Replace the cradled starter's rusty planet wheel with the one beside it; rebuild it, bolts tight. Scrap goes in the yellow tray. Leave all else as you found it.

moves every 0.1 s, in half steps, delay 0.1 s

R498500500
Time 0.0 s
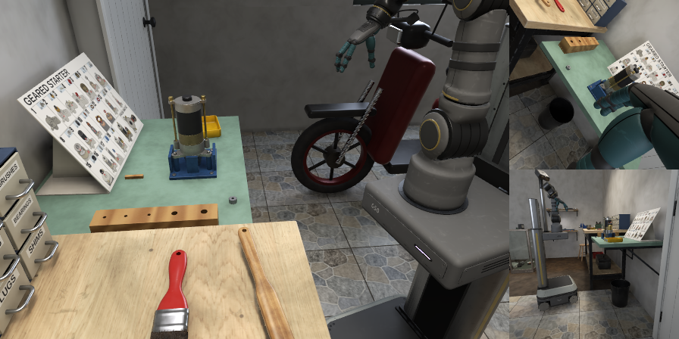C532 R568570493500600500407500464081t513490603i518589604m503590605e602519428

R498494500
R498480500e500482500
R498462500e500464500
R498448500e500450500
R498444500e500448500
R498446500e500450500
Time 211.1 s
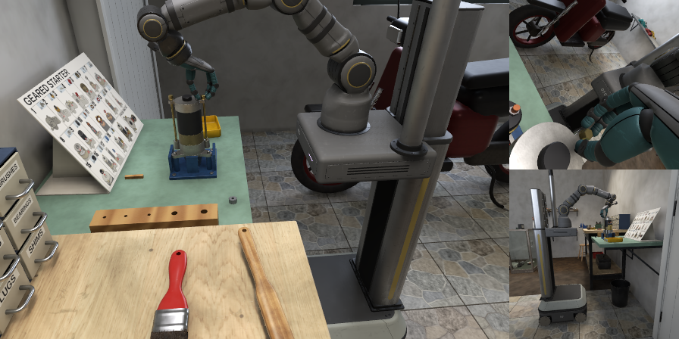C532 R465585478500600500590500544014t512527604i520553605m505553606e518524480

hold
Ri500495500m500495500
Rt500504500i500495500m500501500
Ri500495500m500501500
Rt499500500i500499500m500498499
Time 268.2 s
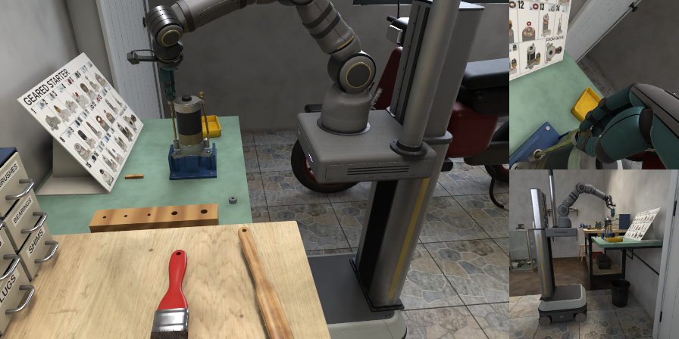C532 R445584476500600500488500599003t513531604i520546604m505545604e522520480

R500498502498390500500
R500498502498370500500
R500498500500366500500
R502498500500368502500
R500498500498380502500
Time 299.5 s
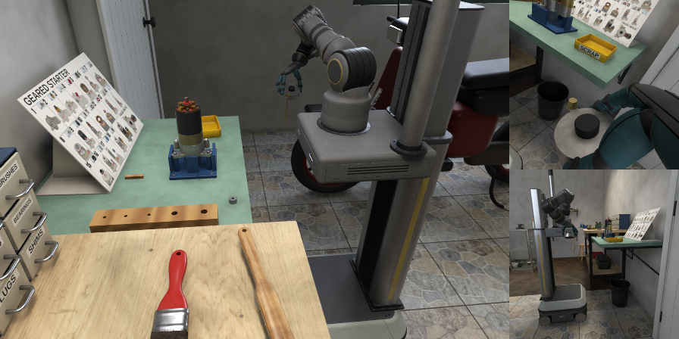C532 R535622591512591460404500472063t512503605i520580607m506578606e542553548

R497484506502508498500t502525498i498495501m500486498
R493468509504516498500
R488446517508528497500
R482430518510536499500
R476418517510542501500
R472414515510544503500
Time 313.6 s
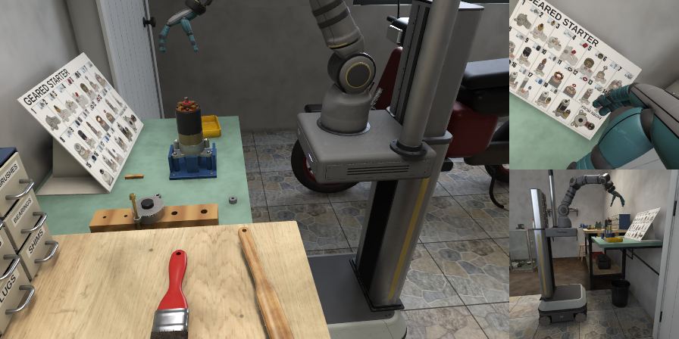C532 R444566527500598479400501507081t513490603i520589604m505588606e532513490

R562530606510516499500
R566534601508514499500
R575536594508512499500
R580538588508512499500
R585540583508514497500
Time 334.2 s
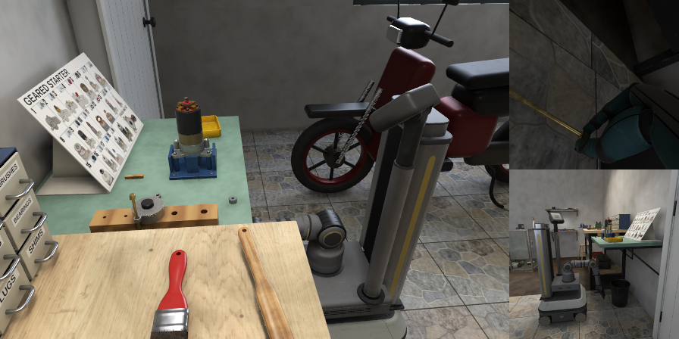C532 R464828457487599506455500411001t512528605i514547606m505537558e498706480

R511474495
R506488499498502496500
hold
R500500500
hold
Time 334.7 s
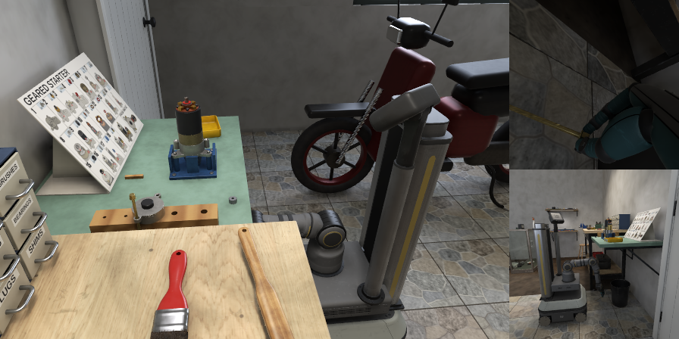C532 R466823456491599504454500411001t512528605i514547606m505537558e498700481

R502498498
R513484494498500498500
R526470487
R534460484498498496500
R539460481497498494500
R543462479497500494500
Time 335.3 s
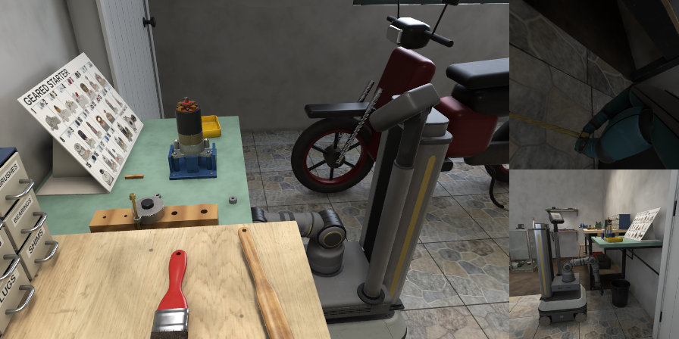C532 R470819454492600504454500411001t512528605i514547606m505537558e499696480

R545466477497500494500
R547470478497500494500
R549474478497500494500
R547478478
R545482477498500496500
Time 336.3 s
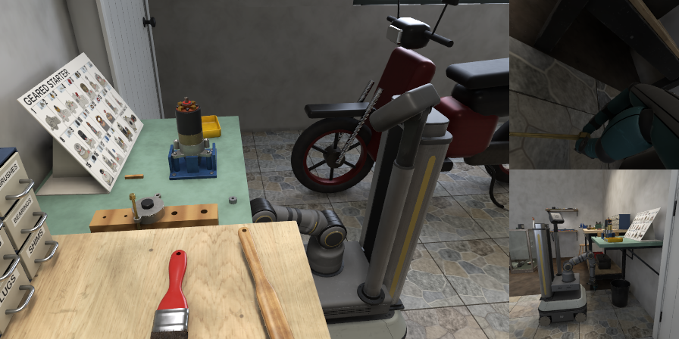C532 R489808444500600499454499411001t512528605i514547606m505537558e504683475

R500472500t502505498
R500480500
hold
hold
hold
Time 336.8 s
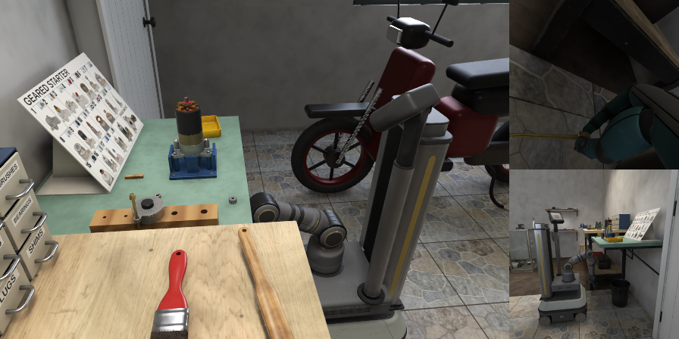C532 R490803444500600499454499411001t513528604i514547606m505537558e506678476

R489496523504508502500
R476492545507516507500
R465486568511526511500
R460484582512532514500
R457482589512536516500t499505499
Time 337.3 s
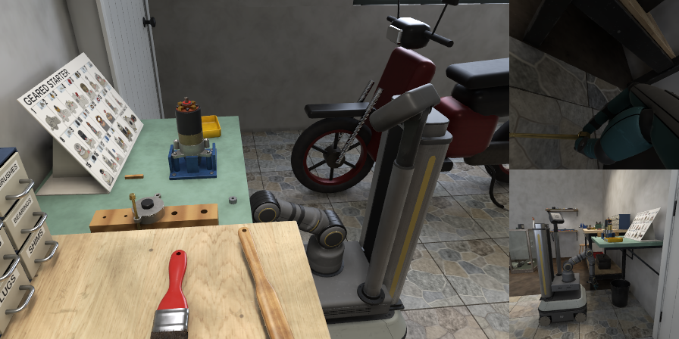C532 R486802451496600503447501415001t514528604i514547606m505537558e507677477

R454482593514536516500
R458482594514536516500e508488497
R462482594514538514500
R468480599513538512500
R469478603511538509500
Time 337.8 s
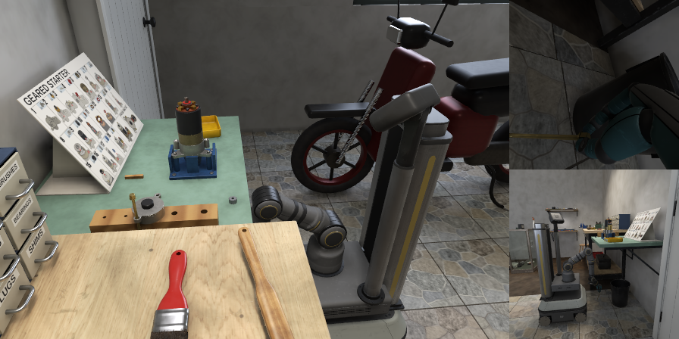C532 R477798472487598516425501434001t512528605i514547606m505537558e509673478

R475476608509538505500
R478474610508538503500
R486474613506540501500
R488472615506540501500
R490472614506540501500
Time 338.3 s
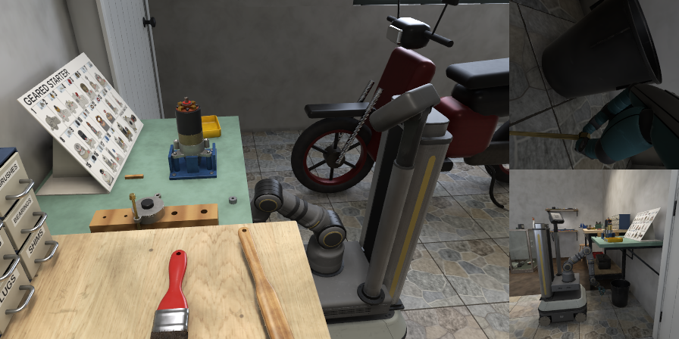C532 R471792497490596526408501460001t512528605i514547606m505537558e511670484

R490472614506538501500
R492472614506538501500
R492472616506538501500
R492472616506540501500
R494470616506540501500
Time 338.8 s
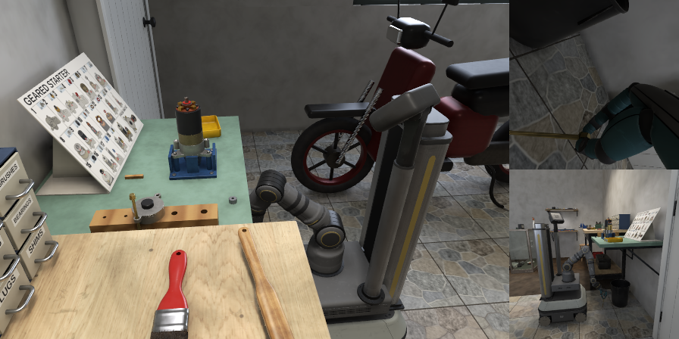C532 R470786524498595532401502490001t512528605i514547606m505537558e513667492

R500468613506540501500
R509466612506540501500t501506498
R519464609506542501500i501494498m500500499
R527460608506542501500t502507498
R538456601504538500500
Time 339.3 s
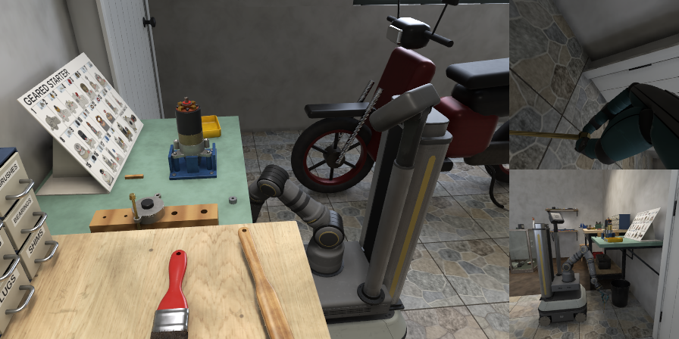C532 R471779550509593535402501522001t513528604i514547606m505537557e515666498

R549454597502536500500t501506499m500500499
R560452590502534500500i500495498
R566450583502532500500t500505499
R575450578500530498500
R580450572500530498500i501495499m500500501
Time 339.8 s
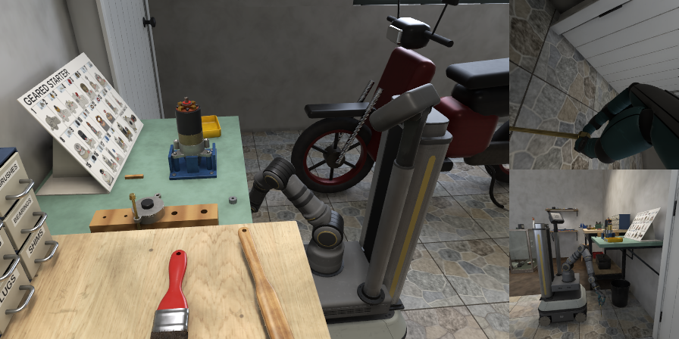C532 R483768572518593532413500549001t513528605i513547605m505537556e521662503

R582448568500530498500
R585448565500530500500
R585448565500530500500
R585450565500530500500
R579452562500528500500
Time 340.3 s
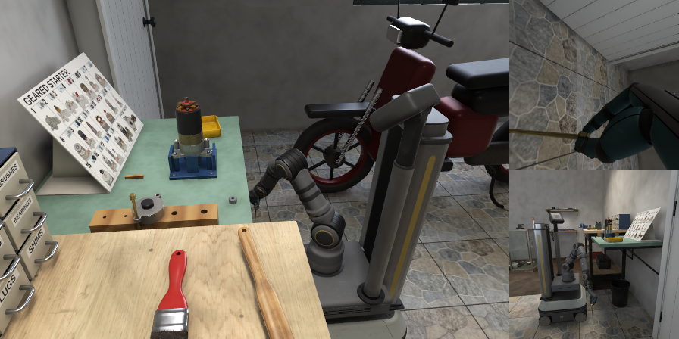C532 R502756587525593527427500568001t513528605i514547606m505537557e531655508

R572458555500524498500
R555466545502520498500
R539476531502514498500
R520486517500508500500
R509494507
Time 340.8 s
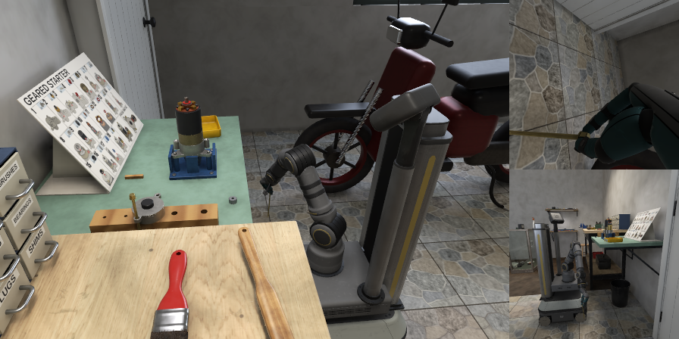C532 R518748599530593522440500580001t513528605i514547606m505537557e537653511

R502498502
hold
hold
R498498500
R500494500
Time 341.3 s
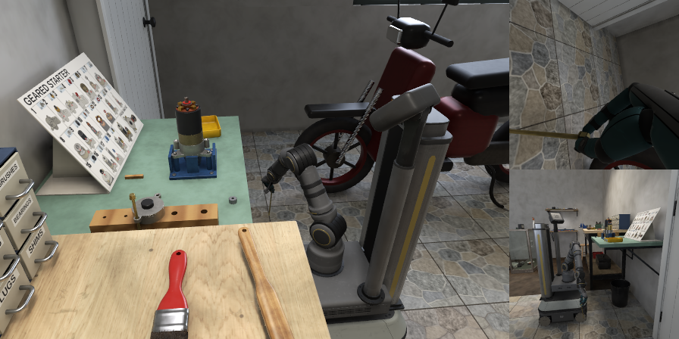C532 R519747600530593521441501581001t513528605i514547606m505537557e538653511

R500486500e498488500
R500478500e498478500
R498470500e496468502
R500464500e498464500
R500456500e500456500
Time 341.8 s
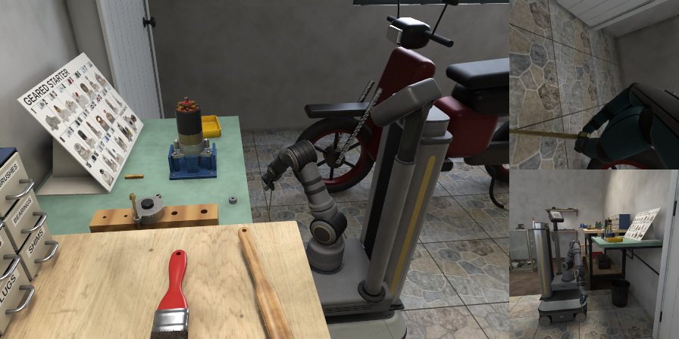C532 R519742600530593521441501581001t513528605i514547606m505537557e538650511

R500450500e502452498
R498444500e504448497
R498442500e504448497
R500444500e504448498
R500448500e502448498
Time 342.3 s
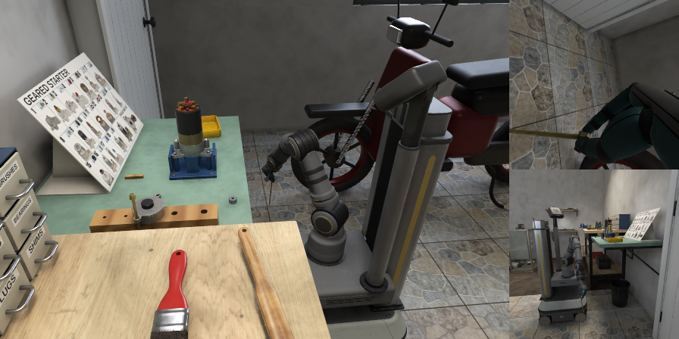C532 R519730600530593521441501581001t513528605i514547606m505537557e539639510

R500450500e500450500
R498450500e500450500
R500450500e500450500
R500450500e500450500
R500450500e500450498
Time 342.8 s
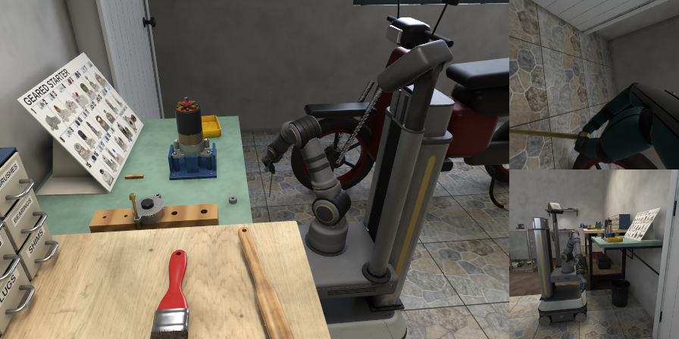C532 R519719600530593521441501581001t513528605i514547606m505537557e539627510

R498452500e500452500
R498452500e500452500
R500450500e500450498
R500450498e500450500
R500448498e500448498
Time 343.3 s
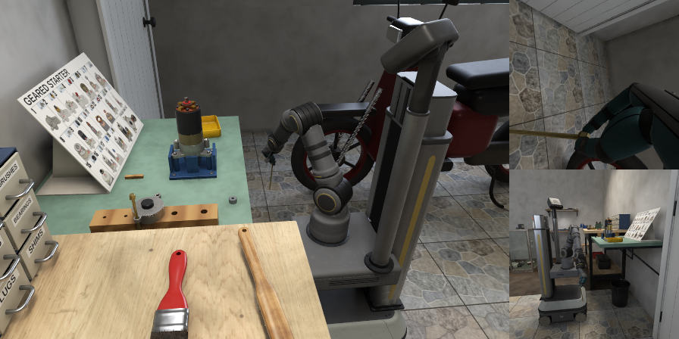C532 R519708600530593521441501581001t513528605i514547606m505537557e539616510

R500450500e500450500
R500450500e500452500
R500452500e500452500
R498452500e500452500
R498454500e500452502
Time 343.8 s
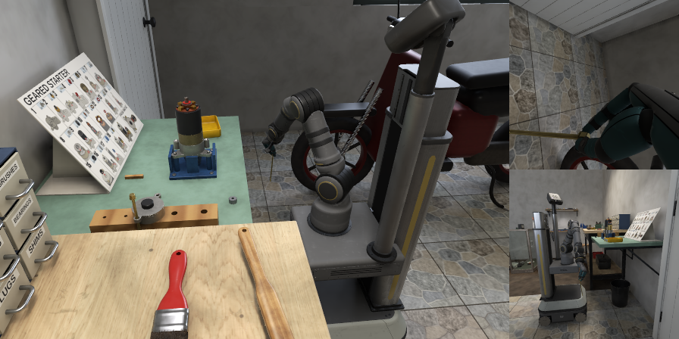C532 R519696599530593521441501581001t513528605i514547606m505537557e539605510

R498450500e500452500
R500450500e500452500
R500450500e500452500
R500454500e500452500
R500452500t499505499i501494498e500452500
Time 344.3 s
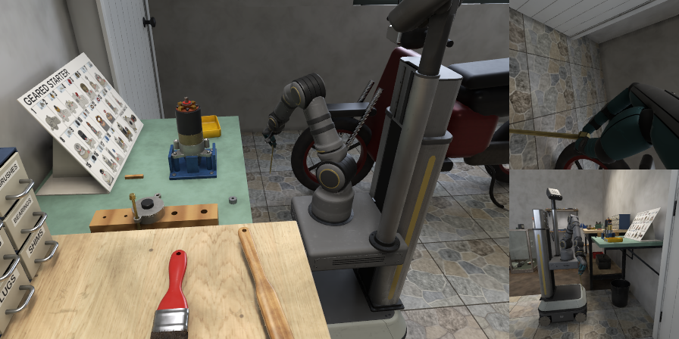C532 R519685600530593521441501581001t513528605i514547606m505537557e539593510

R498452500e500452500
R498450500e500450500
R498450500e500450500
R500450500e500450500
R500450500e500450500
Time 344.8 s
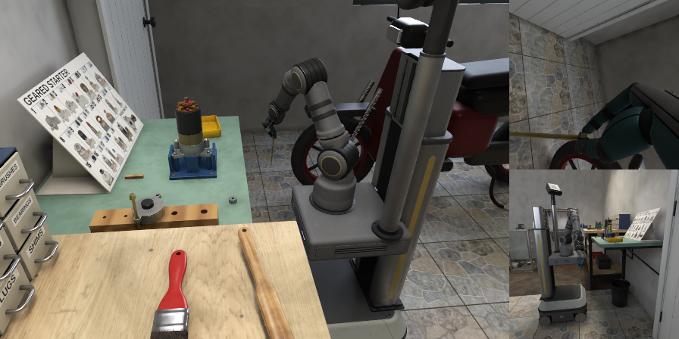C532 R519674600530593521441501581001t512528605i514547606m505537557e539582510

R500448500e500450498
R500450500e500452500
R498452500e500452500
R498452500e500452500
R498452500t501505498i500495498e500452500
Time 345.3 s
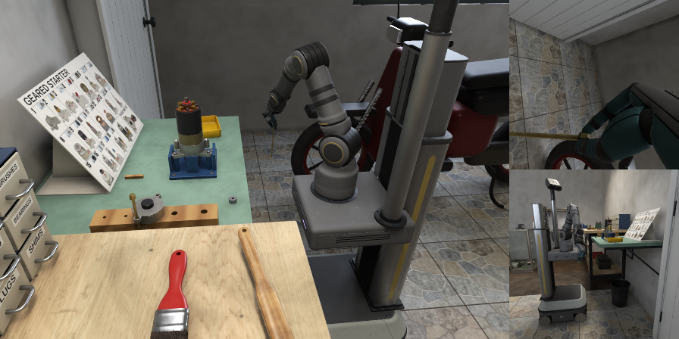C532 R519663600530593521441501581001t512528605i514547606m505537557e539571510

R500452500e500452500
R500452500e500452500
R500454500e498452500
R498458500e496454502
R498464500e494456503
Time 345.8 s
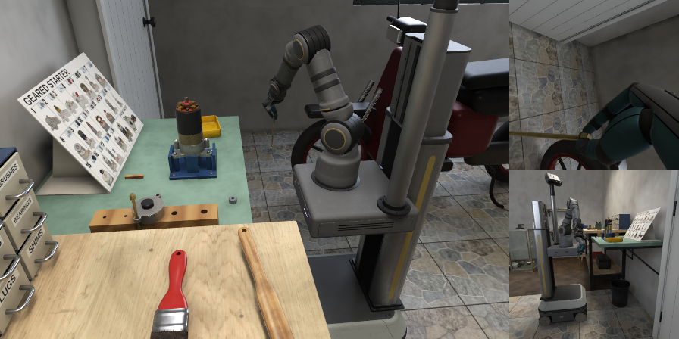C532 R519652600530593521441501581001t512528604i514547605m505537557e539560510

R498472500e496466503
R500480500e498478502
R500488498e500488498
Re500496498
Rt502506499i501496499
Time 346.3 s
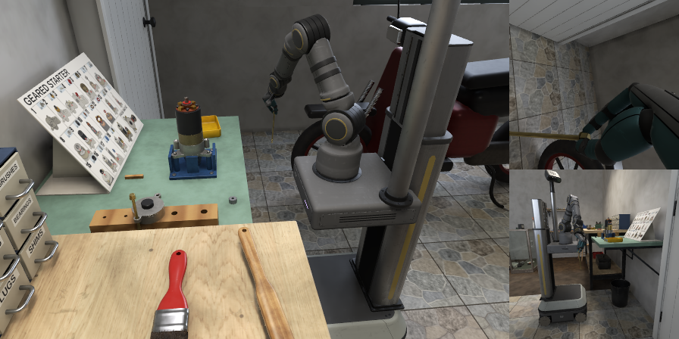C532 R519647599530593521441501581001t512528604i514547605m505537557e538553511

hold
hold
hold
hold
R498492500e502492500
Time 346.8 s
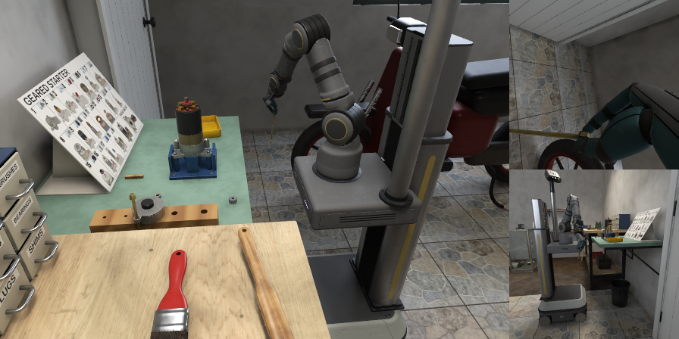C532 R519647599530593521441501581001t513528605i514548606m505537557e538553511

R498480500e502480500
R500466500e500466500
R500452500e502454498
R500440500e504448497
R498440500e506446497
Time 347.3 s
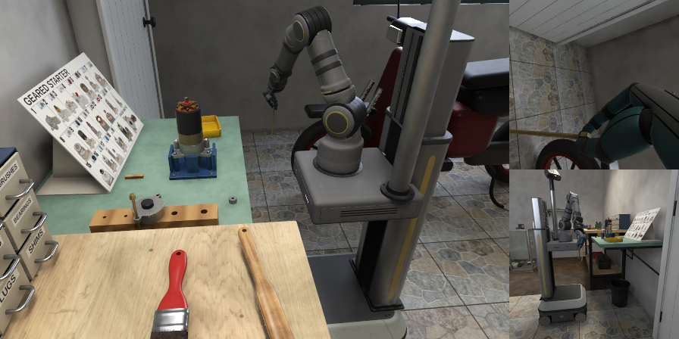C532 R519640599530593521441501581001t513528605i514548606m505537557e538548511

R498444500e502448498
R498446500t500504499i501494498e502448498
R500448500e500450498
R500452500e500452500
R500454500e500452500
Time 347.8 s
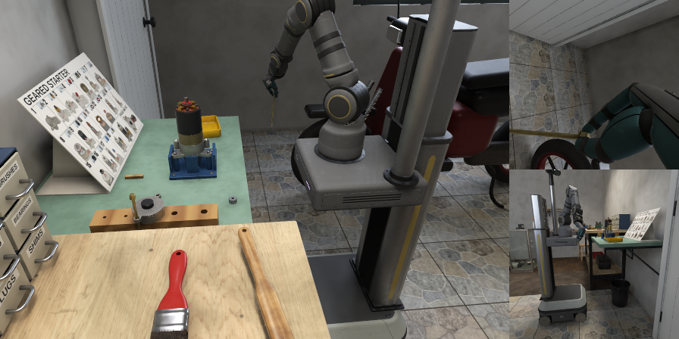C532 R519627600530593521441501581001t513528605i514547606m505537557e539536510

R498452500e500452500
R498452500e500452500
R498452500e500452500
R500452500e500452500
R500452500e500452500
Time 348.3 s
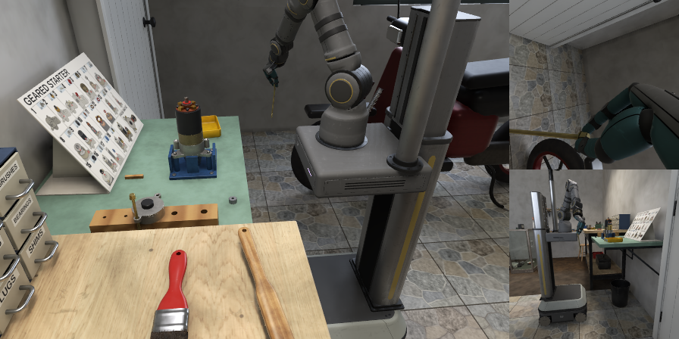C532 R519617600530593521441501581001t513528605i514547606m505537557e539525510

R500454500e498452500
R498462500e494456503
R498474500e494468503
Re496484503
hold
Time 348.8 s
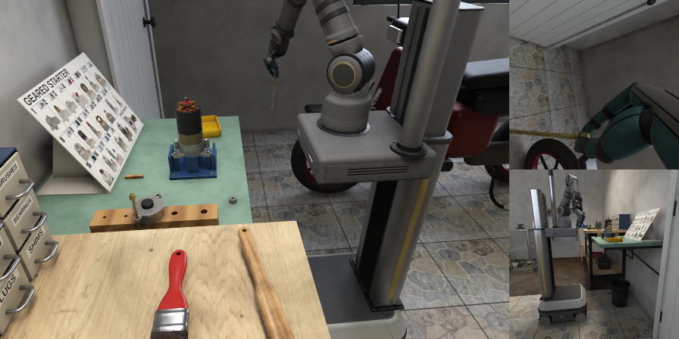C532 R519608600530593521441501581001t513528605i514547606m505537557e538515511

hold
R484480496502498500500
R467460492502496498500
R445434487502492498500
R433418484502488496500
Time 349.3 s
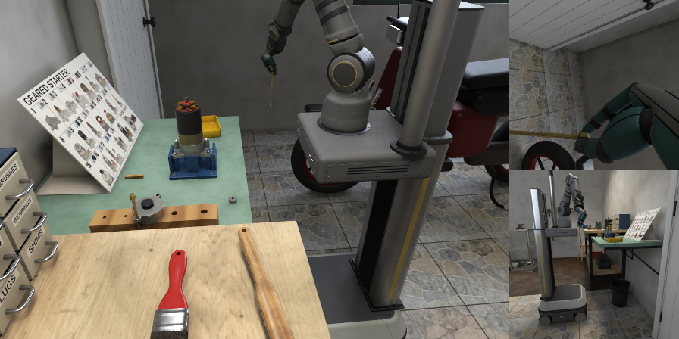C532 R515604599531592523440500580001t513528605i514547606m505537557e538514509

R424406481504486497500e522482470
R420402480504486497500
R418398480504486497500
R418400480502486496500
R416402476502486496500
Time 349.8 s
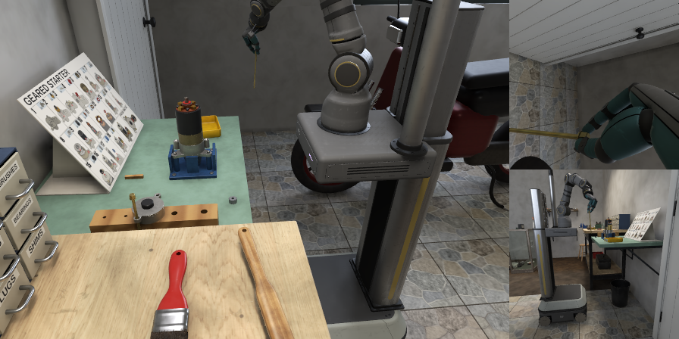C532 R498583595530591529432500573001t513528605i514547606m505537557e542510503

R417404472504486497500
R414408461504486497500
R415414451504484497500
R417424437502482498500t500506498
R418432426502480498500i500494498m500500499
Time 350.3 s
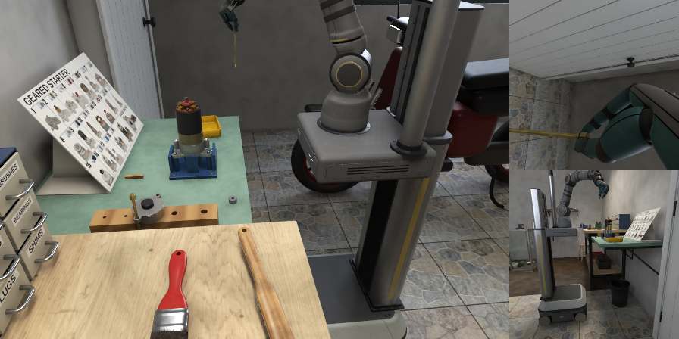C532 R479562587529589535424500565001t513528605i514547606m505537557e541510500

R422442416502480498500t501506498
R425450406502478498500t501505499i500495498
R430460399500478500500
R434468393500478500500
R435474391500478500500m500500501
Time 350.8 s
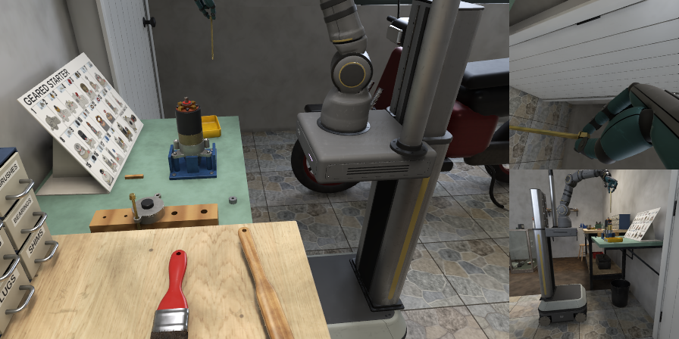C532 R461550566523589540414500551001t513528605i514547605m505537556e541509496

R437476390500478500500
R437478390500478500500
R437478390500478500500
R439478388500478500500
R441478386500478500500
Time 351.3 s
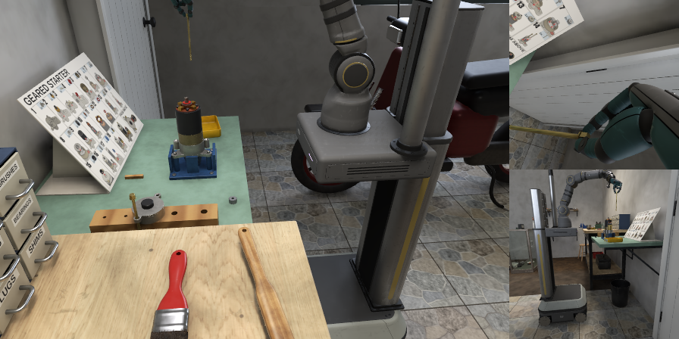C532 R446544541516588544406500535001t513528605i513547605m505537557e539509491

R448480385500478500500
R452484381500478498500
R460486378500478498500
R469488375500478500500
R479490375500480500500
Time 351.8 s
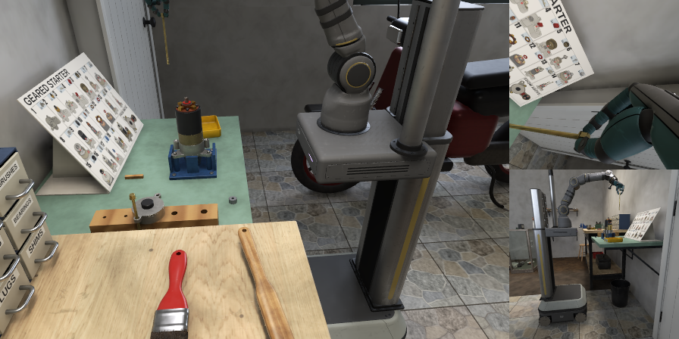C532 R435540514509588547402500518001t513528605i513547605m505537557e534512486

R487494374500482500500
R496496371500482500500
R504500371500484500500
R512502372500484500500
R516504373500484500500
